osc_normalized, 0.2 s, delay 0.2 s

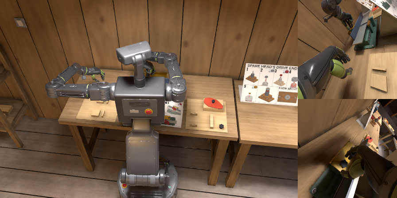R 501 -1 156, 0 5 -100, 7 -100 -5, 47, tips 15 16 124, 24 78 125, 6 78 125, -10 40 66, -21 39 60. L 402 352 168, 13 -23 -97, -48 84 -26, 24, tips 15 -27 124, 21 -66 126, 5 -66 125, -13 -67 121, -27 -68 110. Base. Camera -1079 -141 1501, 69 6 -72, 5 -100 -3

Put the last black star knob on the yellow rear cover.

[-0.004, -0.046, 0.044, -0.002, 0.001, 0.205, 0.02, 0.000, 0.000, 0.000, 0.000, 0.000, 0.000, 0.000, 0.000, 0.000, 0.000, 0.000, 0.000, 0.000, 0.000, 0.000, 0.000, 0.000, 0.000, 0.000, 0.000, 0.000, 0.49, 0.000, 0.000, 0.000, 0.000, 0.000, 0.000, 0.000, 0.000, 0.000, 0.000, 0.000, 0.000, 0.000, 0.000, 0.000, 0.000, 0.000, 0.000]
